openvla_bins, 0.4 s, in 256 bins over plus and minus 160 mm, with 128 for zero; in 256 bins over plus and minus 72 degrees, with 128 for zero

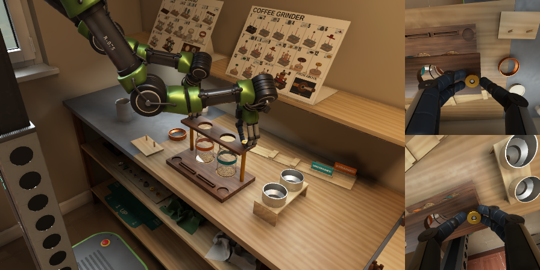R 154 21 1121, 0 86 52, 44 46 -77, 21, tips 0 -19 145, 12 17 146, -12 21 147. L -45 -89 1299, 0 86 52, -56 -43 71, 24, tips 0 21 145, 12 -21 147, -12 -20 146. Base. Camera 1623, 0 -85 -52

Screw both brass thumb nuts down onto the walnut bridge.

128 128 128 128 126 127 42 128 128 128 128 128 128 128 128 128 128 128 128 128 126 127 51 128 129 128 128 128 128 128 128 128 128 128 128
